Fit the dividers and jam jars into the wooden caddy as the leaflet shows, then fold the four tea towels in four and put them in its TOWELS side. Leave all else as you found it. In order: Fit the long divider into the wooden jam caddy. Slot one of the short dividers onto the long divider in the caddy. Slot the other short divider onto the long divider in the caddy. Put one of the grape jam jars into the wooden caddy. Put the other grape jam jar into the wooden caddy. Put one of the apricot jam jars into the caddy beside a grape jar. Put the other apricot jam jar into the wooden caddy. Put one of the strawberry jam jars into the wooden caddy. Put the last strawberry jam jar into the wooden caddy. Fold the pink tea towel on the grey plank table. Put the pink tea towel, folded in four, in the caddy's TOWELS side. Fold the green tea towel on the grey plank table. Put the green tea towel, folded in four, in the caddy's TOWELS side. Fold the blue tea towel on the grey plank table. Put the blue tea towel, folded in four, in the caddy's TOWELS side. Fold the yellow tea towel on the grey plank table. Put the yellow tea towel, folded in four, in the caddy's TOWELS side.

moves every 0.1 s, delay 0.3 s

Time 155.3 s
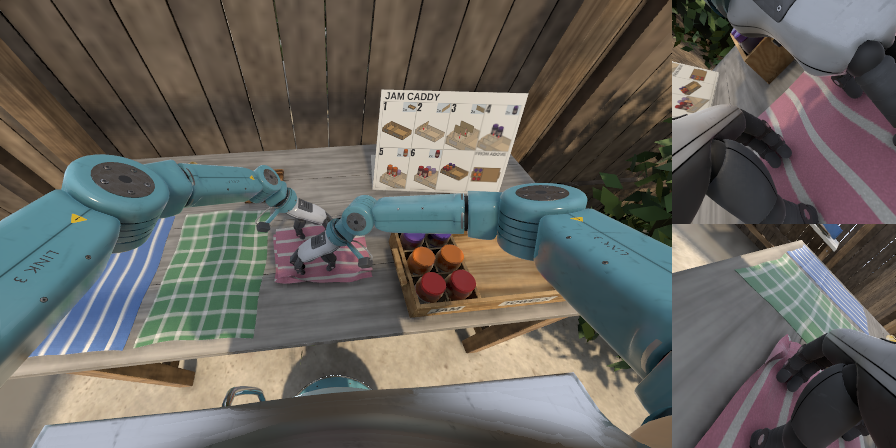C553 R487646320498600500400498492052t515513624i521580625m504580625e573571301 L484646347501600500400501491051t515487625i521420625m504420625e432558297

Rt500504500i500495500m500495500 Lt500496500i500505500m500505500
Rt500504500i500495500m500495500 Lt500495500i500505500m500505500
Rt500504500i500495500m500495500 Lt500495500i500505500m500505500
Rt500505500i500495500m500495500 Lt500495500i500505500m500505500
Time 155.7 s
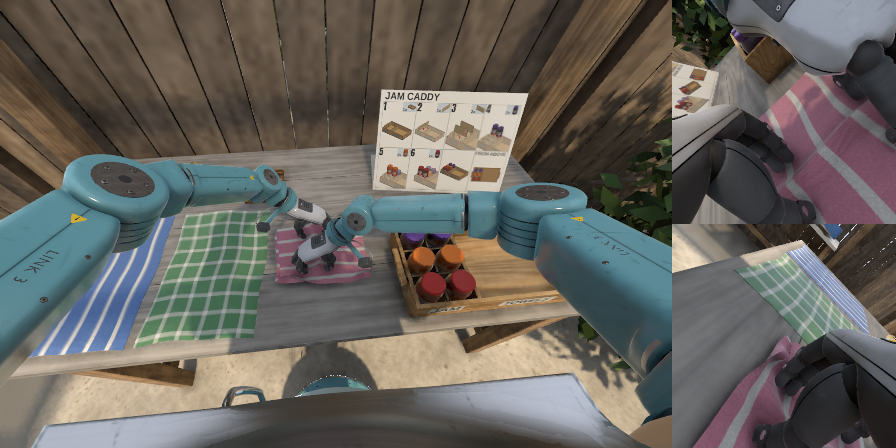C553 R487646320498600500400498492042t515517624i521574625m504574625e573571301 L484646347501600500400501491042t515484625i521426625m504426625e432558297

Ri500495500m500495500 Lt500495500i500505500m500505500
Rt500505500i500495500m500495500 Lt500494500i500505500m500505500
Rt500505500i500495500m500494500 Lt500494500i500505500m500505500
Rt500505500i500495500m500494500 Lt500494500i500505500m500505500
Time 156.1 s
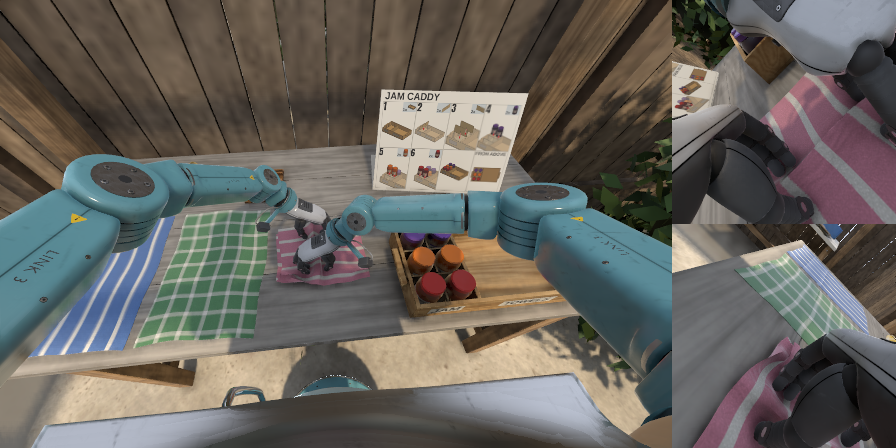C553 R487646320498600500400498492033t515520624i521568625m504569625e573571301 L484646347501600500400501491033t515480625i521432625m504432625e432558297

Rt500505500i500495500m500494500 Lt500494500i500505500m500505500
Rt500506500i500495500m500494500 Lt500493500i500505500m500505500
Rt500506500i500495500m500494500 Lt500493500i500505500m500505500
Rt500506500i500495500m500494500 Lt500493500i500505500m500505500
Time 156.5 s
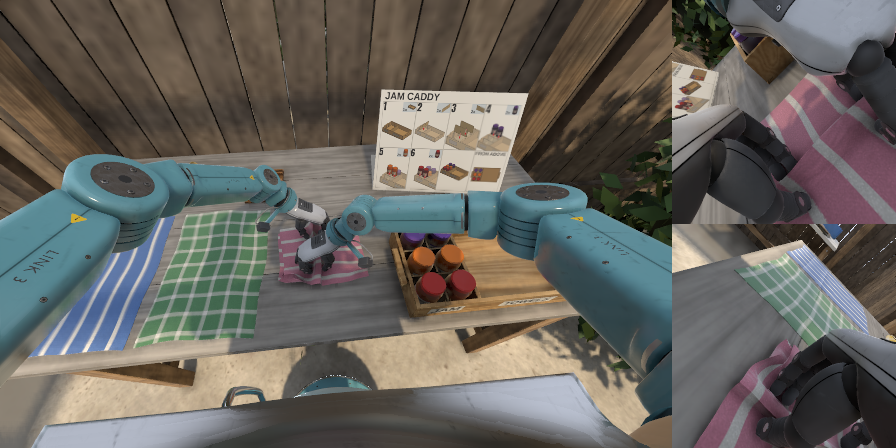C553 R487646320498600500400498492023t515523625i521562625m504562626e573571301 L484646347501600500400501491022t515475625i521438625m504438625e432558297

Rt500506500i500495500m500494500 Lt500493500i500505500m500506500
Rt500507500i500495500m500494500 Lt500492499i500506500m500506500
Rt500507500i500494500m500493500 Lt500492499i500506499m500506499
Rt500508499i500494499m500493499 Lt500495499i500507499m500507499
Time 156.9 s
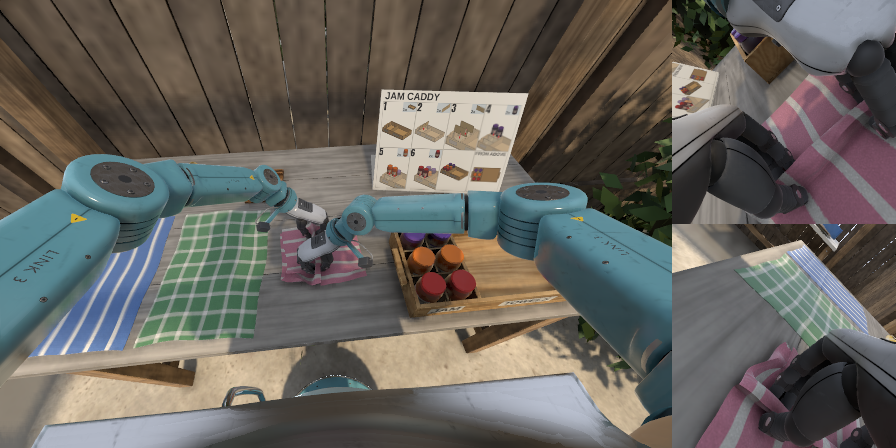C553 R487646320498600500400498492012t515529625i521556626m504555626e573571301 L484646347501600500400501491010t515469625i521444626m504443626e432558297

Rt500503499i500492498 Lt500497499i500507498m500507499
R501503500t502518495i499488496m501494497 Lt501484495i499510497m500505498
Rt503530488i498481491m502490494 Lt503471488i498517492m501508495
Rt505540482i497475487m502487492 Lt504462482i497522488m501510493
